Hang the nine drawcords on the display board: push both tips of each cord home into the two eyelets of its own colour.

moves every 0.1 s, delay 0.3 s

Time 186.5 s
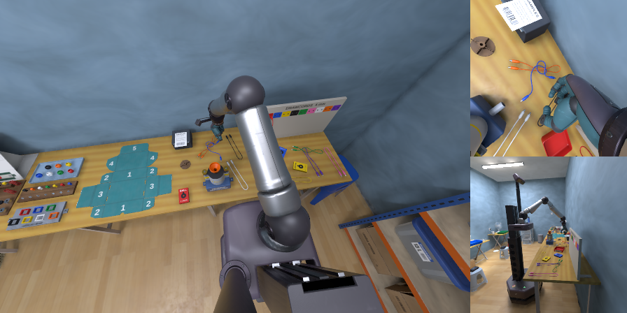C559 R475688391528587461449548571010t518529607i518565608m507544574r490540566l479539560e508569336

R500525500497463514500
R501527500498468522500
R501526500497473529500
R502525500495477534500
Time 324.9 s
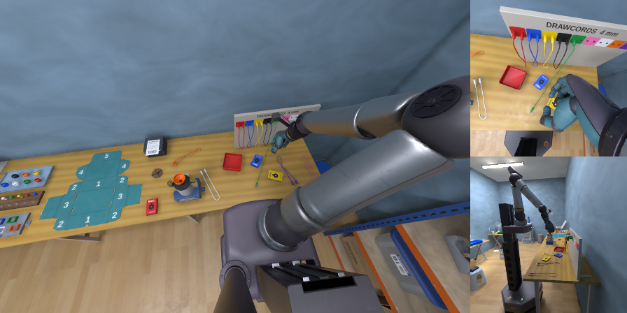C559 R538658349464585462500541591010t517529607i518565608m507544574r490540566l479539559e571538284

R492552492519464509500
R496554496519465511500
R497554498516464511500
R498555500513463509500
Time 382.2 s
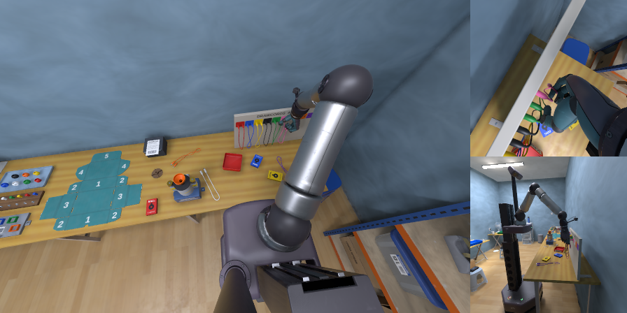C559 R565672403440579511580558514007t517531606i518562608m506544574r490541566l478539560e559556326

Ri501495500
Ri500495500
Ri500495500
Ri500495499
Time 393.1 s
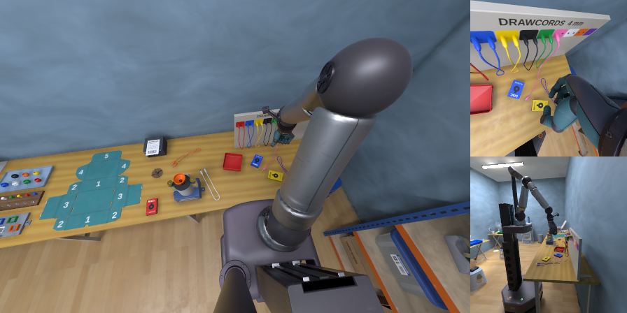C559 R548660364476592470553538576009t517530607i518564607m506543574r490540566l478539560e544534300

R506512511494457503500
R504517508495456503500
R503525506498456503500
R502534504501456504500
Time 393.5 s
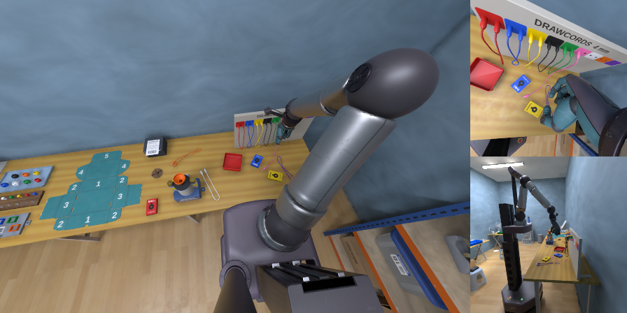C559 R551662368493589454506546588009t517530607i518564607m506543574r490540566l478539560e558540304

R502544503504458506500
R501553501507459510500
R500556500507459512500
R499554499506459512500e558566513
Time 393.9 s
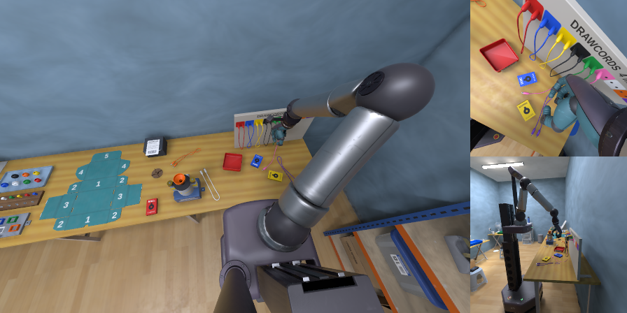C559 R553671369509588454468546583009t517530607i518564607m506543574r490540566l478539560e571549311

R499552499507462514500
R499552499510469521500
R500554499511475527500
R501554499510478529500
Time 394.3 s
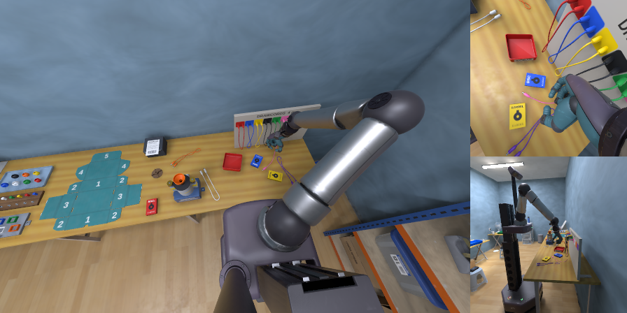C559 R553691370515593467426533559009t517530607i518564607m506543574r490540566l478539560e589569315

R501550500507481524500
R499542500504487515500
R499531499502492507500
hold
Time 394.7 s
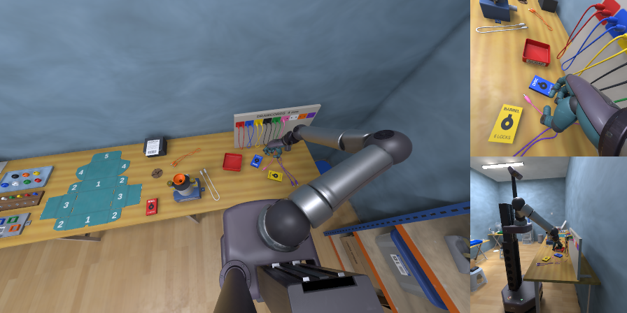C559 R552706371496597477410506543009t517530607i518564607m506543574r490540566l478539560e606600310

hold
hold
R499500499
hold
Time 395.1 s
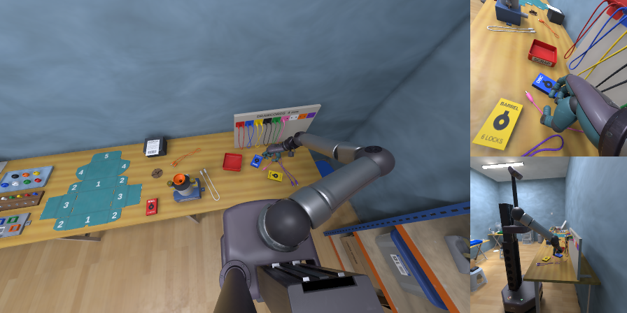C559 R552714371491597478407500537009t517530607i518564607m506543574r490540566l478539560e608611310

hold
hold
R498499499
hold
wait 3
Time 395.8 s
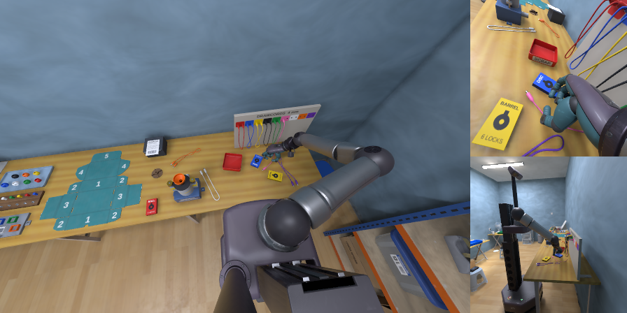C559 R551714371491597478407500537009t517530607i518564607m506543574r490540566l478539560e608610310

R497505495499505500500t500502499i500499500r500500499
R495511490499511500500t501507497i501494498m500500498r500500498l501500498
R493520485498517501500t500503499i500498499m500501500r500500499l501500499
R493524484498520501500t501507497i501493497m500500498r500500498l501500498
R494526486498520502500t500500501i500499500m500500501r500500501l500500501
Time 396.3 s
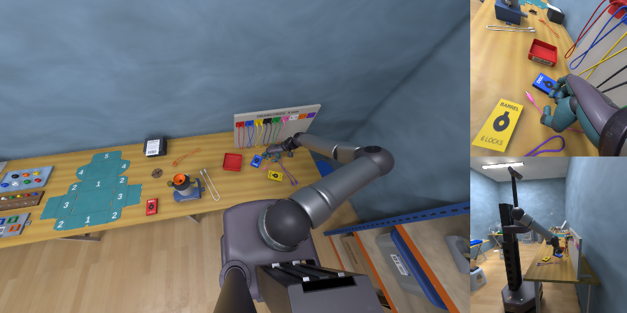C559 R551715370490597477408500540006t518532606i518563607m506543574r490540566l478539560e608611310

R496524490498517501500t500505498i501493498m500500498r500500498l500500499
R497522494499512501500t499496502i499503502m500500502r500500502l500500501
R499518497
R499512498
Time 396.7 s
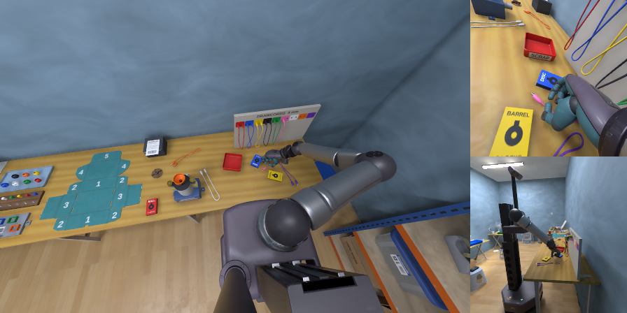C559 R549723366484596478419500558000t518536605i519558606m506543573r490540565l479539559e610614306

hold
Ri500501501
Rt500503501i500496501
hold
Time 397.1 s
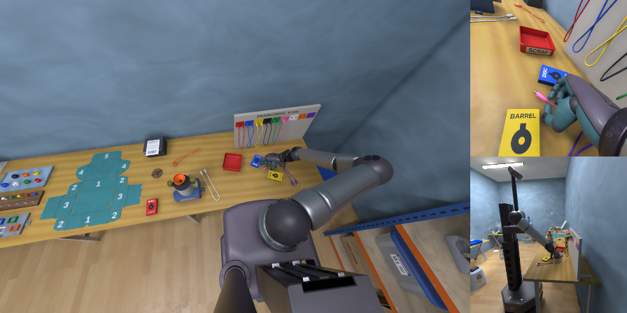C559 R548727365482596478422500563004t517533605i518561607m506543575r490540566l479539559e610617306

hold
Rt500503501i501496501
Ri501496501
hold
Rt500497500i500496500
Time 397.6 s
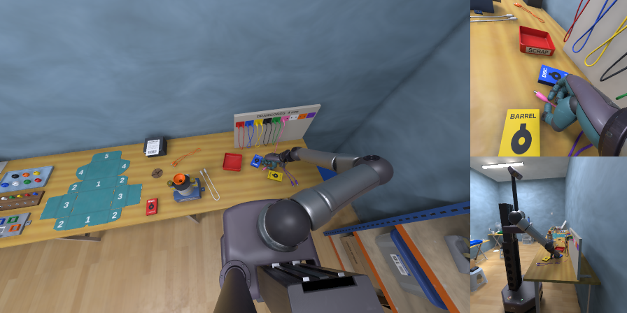C559 R548727365482596478422500563000t518536606i518558607m506543575r490540566l479539559e610617306

Ri500496500
Ri500496500
Ri500496500
Rt499498501
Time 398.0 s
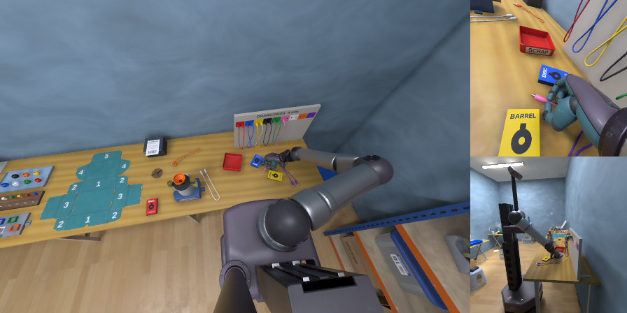C559 R548727365482596479422500563000t518536605i519553607m506543575r490540566l479539559e610617306

Ri500499500
Rt500505499i501496498m500500498r500500498l500500499
Rt501511495i502491494m500500497r500500497l500500497
Rt501515493i503488491m500500497
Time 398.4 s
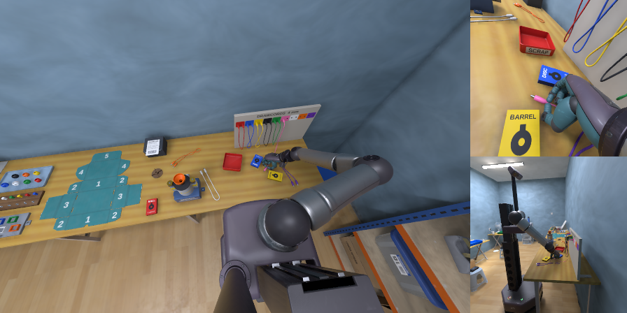C559 R548727365482596478422500563000t518534605i519550607m506543575r490540566l479539559e610617306

Rt501515493i503487492m500500497r500500497l501501497
Ri503487492m500500497r500500497l501501498
Rm500500497l501501498
Ri503487491m500500497r500500497l500500498
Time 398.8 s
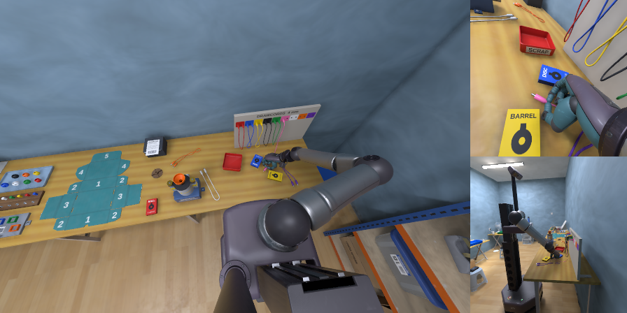C559 R548727365482596478422500563000t518536605i520550606m506543572r491540564l479539557e610617306

Rt501515492m500500497l500500498
Rm500500497r499500497l500500498
R500499499t503522486i505480484m500500497r499501498l500501498
R500493499t504528479i506476477
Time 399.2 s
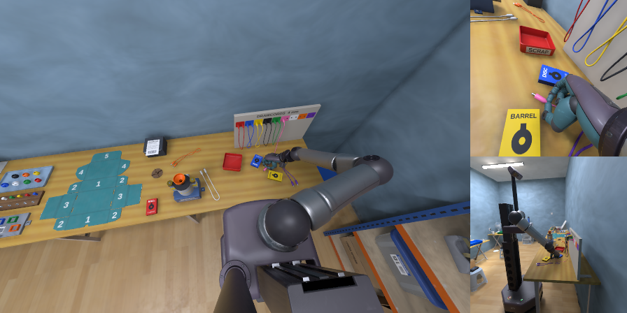C559 R548727365482596478422500563000t518537605i520550607m507543568r491540560l479540554e610617306

R501484499500501500500t504529479i506475477m500501498r500501498
R501472500500503499500t504527480i506476478m500501498r500501498l500501499
R503463500498510498500t503524483i505478481m500501498r500501498l500501498
R505459500496521495500t503520486i505480484m500501497r500501498
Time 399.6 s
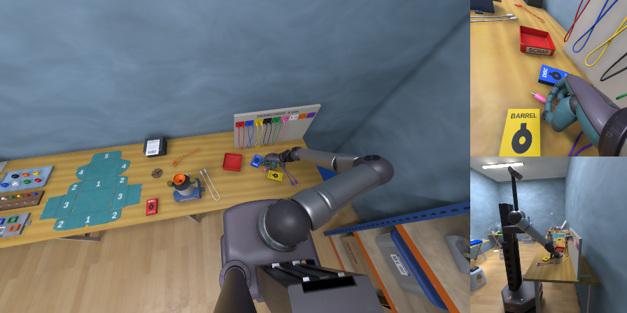C559 R548726365483596478422500563000t518538605i520549607m507544565r490541558l479541552e611616305

R507459499494531494500t502517490i504484488r500501498l500501498
R509460499493537493500t502515491i503485489r500501499
R511460499492539493500t501514492i503487490m500500501r500501500l500500501
R514461500491540494500t501511494i503489492m500500503r500500502l501499502
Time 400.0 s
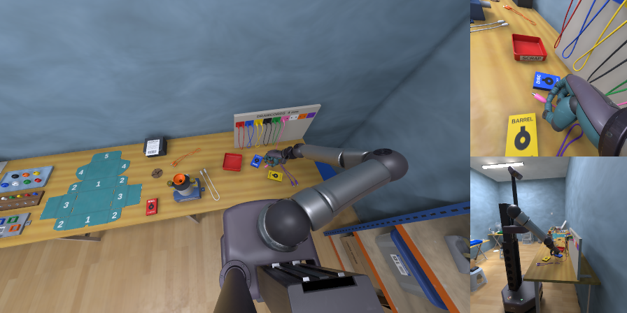C559 R550714365483596478435505576000t518538606i519550608m507545561r490542555l478542550e609600305

R517462501490540495500t501508496i502492494m500499504r500500503l501498503
R519463501490540496500t500506497i501493496m500499505r500499504l501498504
R520464502489540497500t500507496i502492495m500499505r500499504
R522465502489540499500t500508496
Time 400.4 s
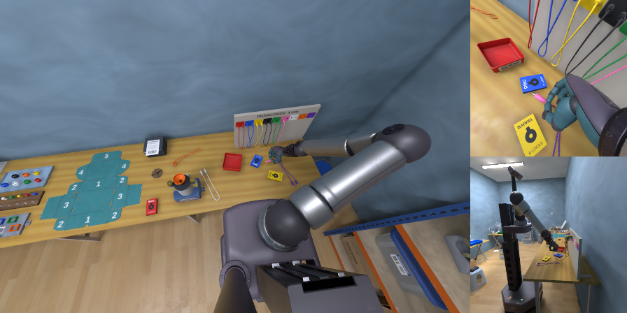C559 R555701365478595477478518596000t518537607i519550608m507544564r490542557l479541552e599576308

R524466503489541500500t500509495i500491493m500500501
R526467503489541501500i502490493
R526468503489540502500t500510495m500500499r500500499
R527469503490540503500t500511494i502489492
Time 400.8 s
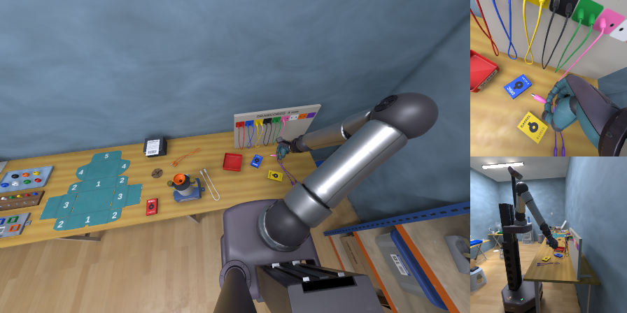C559 R561691366471593477516529594000t518537607i519550608m507544568r490541560l479540554e582558311

R528469504490540505500
R528469505491540506500t501512494i502488492m500500499l500500499
R527470506491540507500t501513493i503488491r499501499l500501499
R527470508492540507500i503487491
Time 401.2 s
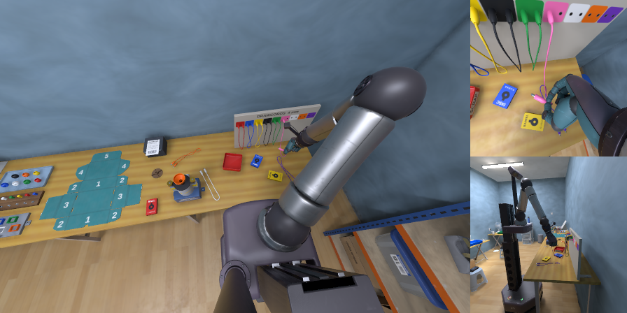C559 R569682367458589482553540575000t518537607i520550608m507544567r490541560l479540554e566548313

R522474512493538508500t501514492i503487490m500501498r500501498l500501499
R515481518495536508500i503486490
R507488520496530507500t501515491i503486489l500500499
R501495518497523505500i503485489m500500499r500500499
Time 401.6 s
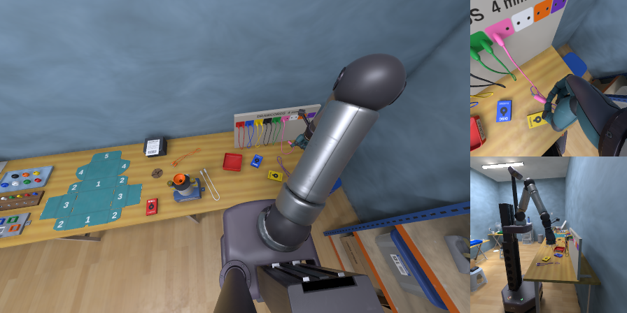C559 R577672370446584495575551542000t518537607i519550608m507544566r490542559l478541553e555545314

R499497513498515504500t501516490i503485488m500500499l500500499
R499499508499509502500m500500498r499501498
R499500504500505501500
R500500501l501501499
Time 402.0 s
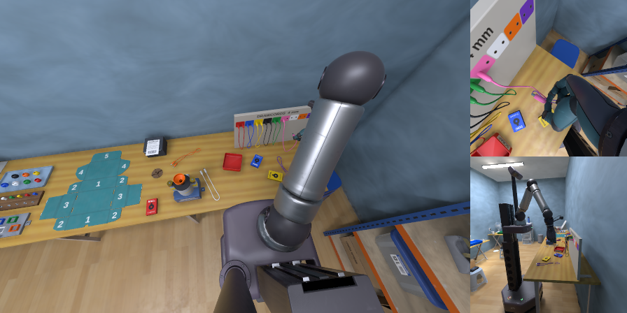C559 R578669377441580509580558516000t518537607i520550608m507545564r490542557l478541552e551546318

hold
hold
hold
hold
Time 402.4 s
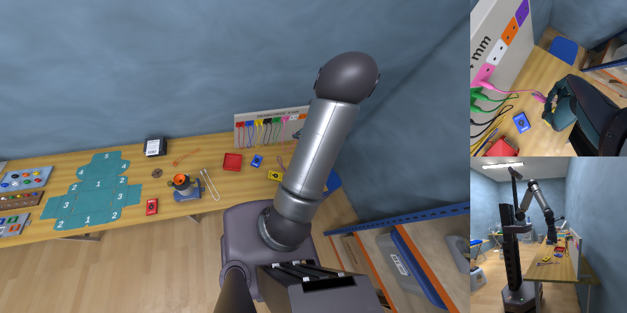C559 R578669378441580511580558514000t518537607i520550608m507545563r489543556l478542551e550547319

hold
hold
hold
hold
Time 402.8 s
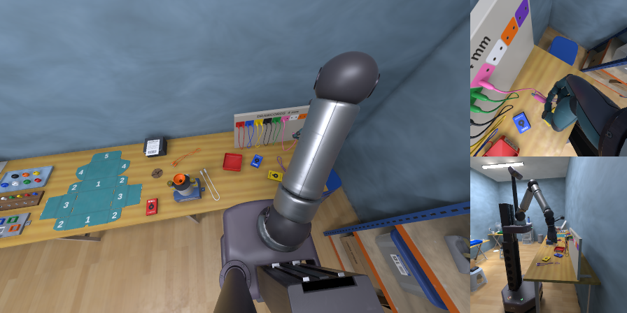C559 R578669378441580511580558514000t518537607i520550608m507545563r489543556l478542551e550547319

hold
hold
hold
hold
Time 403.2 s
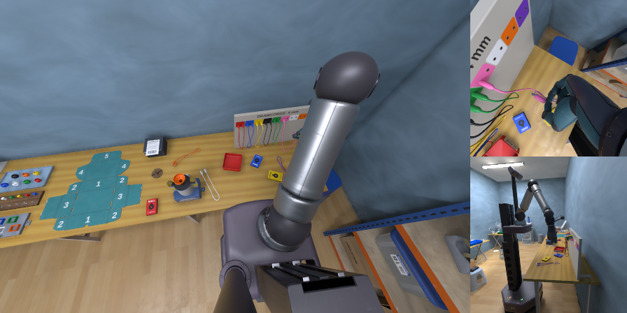C559 R578669378441580511580558514000t518537607i520550608m507545563r489543556l478542551e550547319

hold
hold
hold
hold
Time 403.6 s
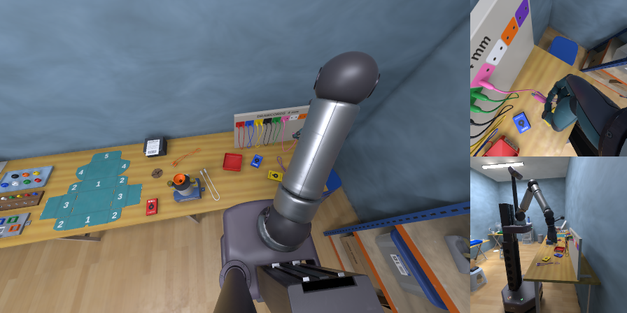C559 R578669378441580511580558514000t518537607i520550608m507545563r489543556l478542551e550547319

hold
hold
hold
hold
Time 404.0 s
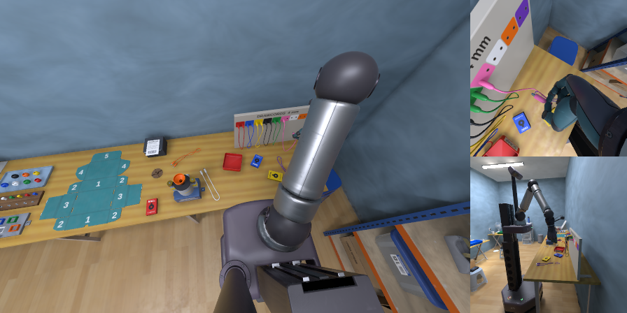C559 R578669378441580511580558514000t518537607i520550608m507545563r489543556l478542551e550547319

hold
R499500512503499501500
R498501526506497501500
R497502541510496502500
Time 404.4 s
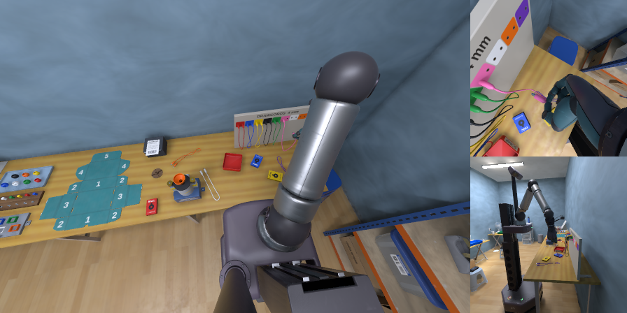C559 R578669378441580511580558514000t518537607i520550608m507545563r489543556l478542551e550547319

R496503548511496502500
R495502547509497502500
R494501541
R495500531
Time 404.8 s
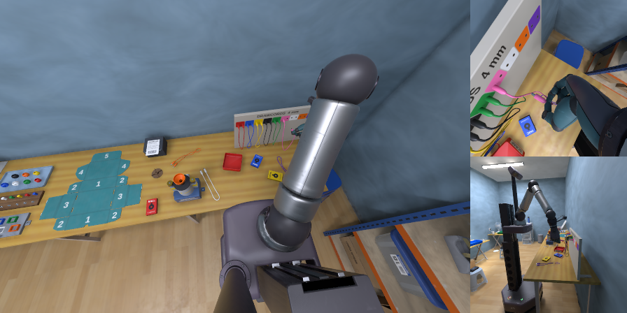C559 R577670389439578515579558521000t518537607i520550608m507545563r489543556l478542551e553550322

R496499522
R498499514
R498499509
R498499507
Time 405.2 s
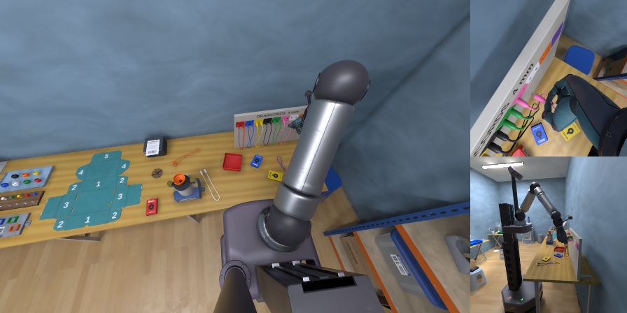C559 R575670400438576518578558525000t518537607i520550608m507545563r489543556l478542551e554554326

R498500507
R498499508500501500500
R498499508499502499500
R498498509499502499500t502518489i504483487
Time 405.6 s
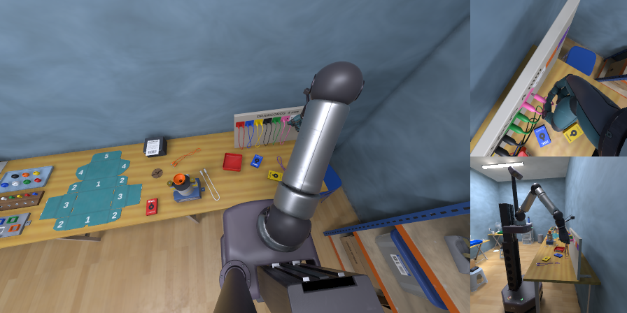C559 R575670404438576518578558525000t518537607i520550608m507545563r489543556l478542551e553556328

R497498511498503499500t502521487i504481484
R497498513498503499500t503523484i505479481
R496497514498504499500t504526481i506477478
R495497513t505528478i507475475
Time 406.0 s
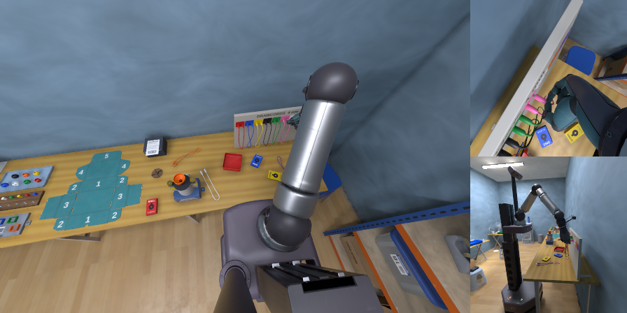C559 R575670406439577518579558522000t518537606i519550608m507545563r489543556l478542551e551557330

R496498509t505530475i507474472
R497498506501499500500i507474473
R499499503502497501500t505529476
R500499502
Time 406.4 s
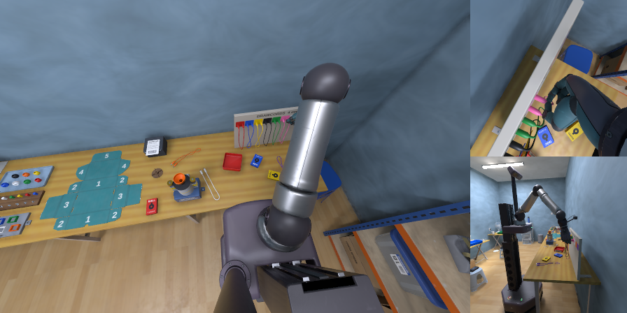C559 R574670408440578518580558518000t518538606i519550607m507545563r489543556l478542551e549558332

R500499502502498500500
hold
hold
R499499503
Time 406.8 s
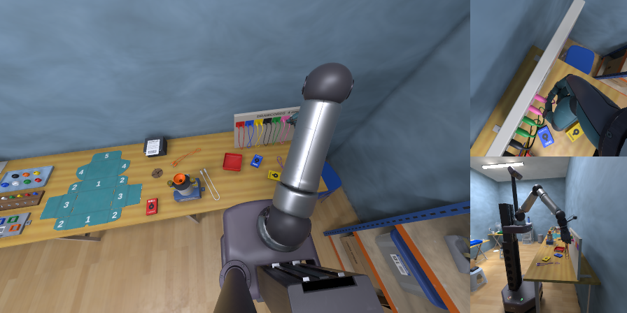C559 R574670407439577518579558521000t518539606i519550607m507545563r489543556l478542551e551557331

hold
hold
R499499502
Rt504523482i506479480m500500502r500499501l500499501
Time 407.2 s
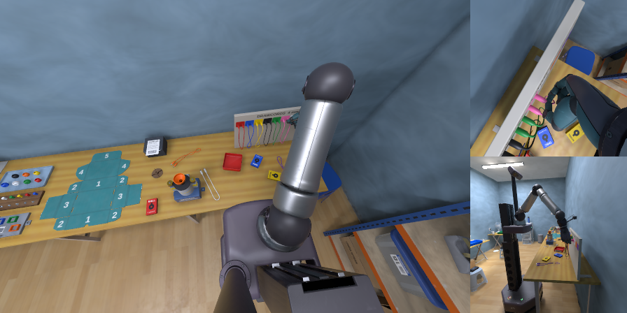C559 R574670407439577518579557522000t518539606i519550607m507545563r489543556l478542551e551557330

R500499500t502509494i502495493m500500504r501498503l500499502
R500498499t500494501i499511500m499500507r501497507l501497506
R503495498t499490502i498515500m499499509r500499506l501498505
R508490495t499487503i498515500r500499504l500499503
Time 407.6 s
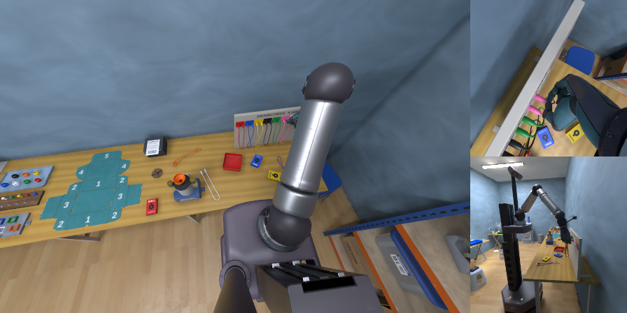C559 R574670407439577518579557522000t518539606i519550607m507545565r490542557l478541552e551557330

R513486485t500491501i499508501m500499504r500500502l500500502
R516483475499502500500t500498499i500501500m500500502r500500502l500500502
R518483459499504500500r500500502l501499502
R519486447499506500500t500502499i500498500r500500502l500500502
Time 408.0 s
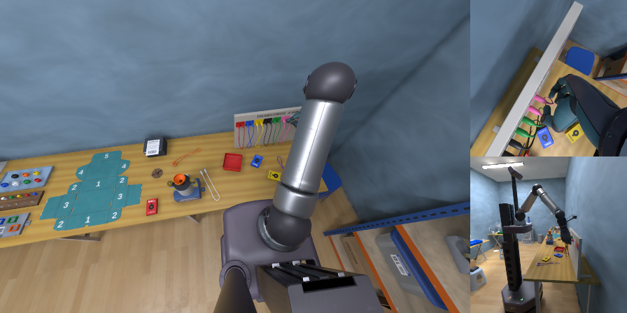C559 R576668405439577518579557522012t517528608i517567607m506543573r490540563l478539557e551556328

R517489445499507500500
R514491451499506500500r500500501l500500501
R509494465
R505496478500502500500
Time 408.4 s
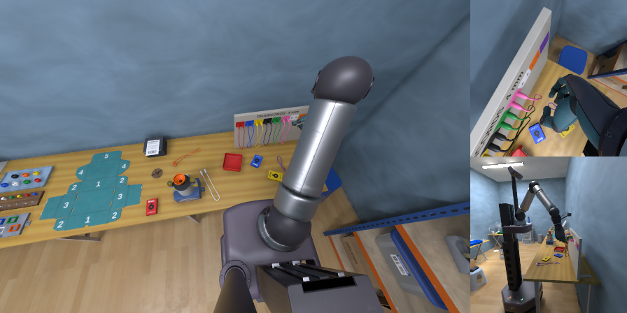C559 R582663391440577521580557517010t517529606i518565607m506543574r490540565l478539559e553548320

R502498489
hold
hold
hold
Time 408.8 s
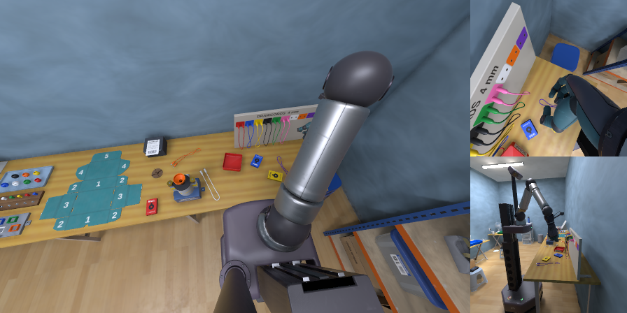C559 R584662383441577523581557514010t517529606i518565608m506543574r490540566l478539560e553545315

hold
R487501497500493500500
R473502496500485500500
R455503494499474502500
R444504493498466504500
R437505492497461505500
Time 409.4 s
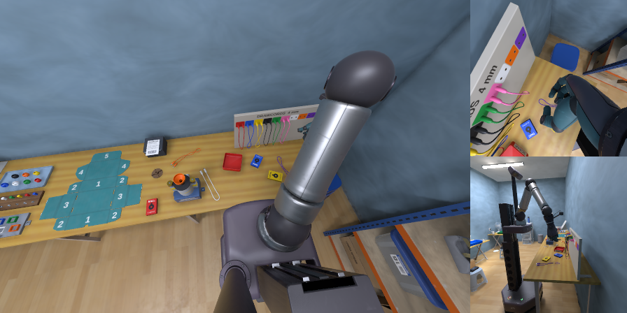C559 R583662382440577521580557516010t517529606i518565608m506543574r490540566l478539560e553544314

R433505492498458504500
R432505492500458501500
R431505491502457498500
R431504491503458497500
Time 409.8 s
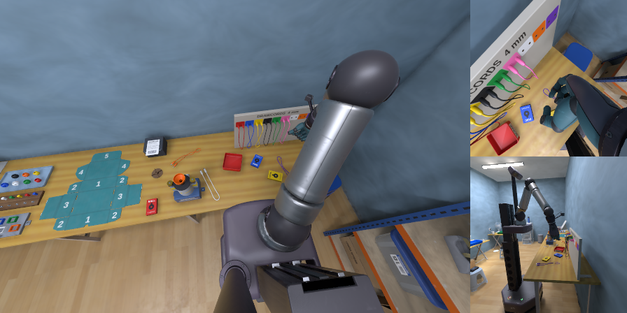C559 R566664380434575497568561542010t517529606i518565608m506543574r490540566l478539560e553544314

R431504491504458497500
R431505492505458498500
R431505492505458499500
R431505492505458499500
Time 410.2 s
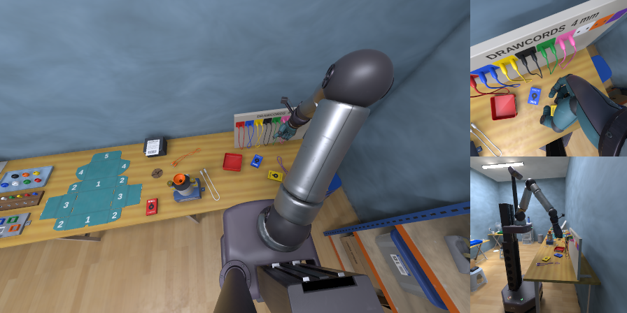C559 R544665376444577469542559569010t517529606i518565608m506543574r490540566l478539560e550543315

R430505492506458500500e489507512
R430505492506458500500e489509514
R430505491507458501500e488510516
R431505491507458502500
